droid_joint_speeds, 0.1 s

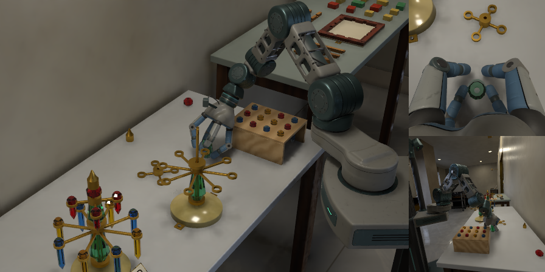R joints 63 -2 50 106 -42 25 53, 483 -343 38, 48 38 -79, 2 -90 -43, 49, tips 0 -29 154, 24 0 153, 0 39 157, -40 0 157. Torso joints 580. Base. Camera 561 1347 1142, -4 -85 -53, -100 4 2

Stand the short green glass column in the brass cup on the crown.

[0.00, 0.01, -0.26, 0.12, -0.05, 0.11, 0.10, 0.79, 0.000, 0.000, 0.000, 0.000, 0.000, 0.000, 0.000, 0.000, 0.000, 0.000, 0.000, 0.000, 0.001, 0.000, 0.000, 0.00]
